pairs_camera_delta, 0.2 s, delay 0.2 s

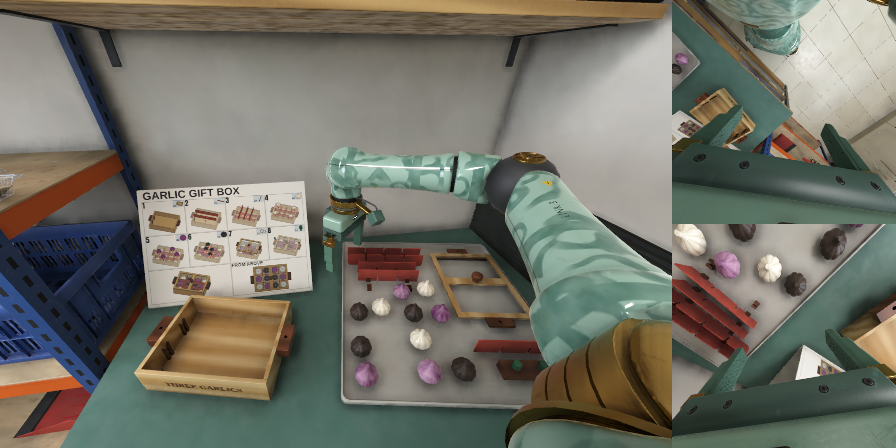R 22 69 621, 0 85 53, -56 44 -70, 110. L -260 112 43, 0 85 53, -76 34 -55, 110. Base. Head -40 32. Camera 535, 0 -85 -53

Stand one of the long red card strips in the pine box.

R: position x=+47 y=-7 z=+49 rotation rx=-0.1 ry=-10.2 rz=-6.4 grip=-37 | L: position x=+0 y=+0 z=+0 | base forward=+0 left=+0 turn_left=+0.0
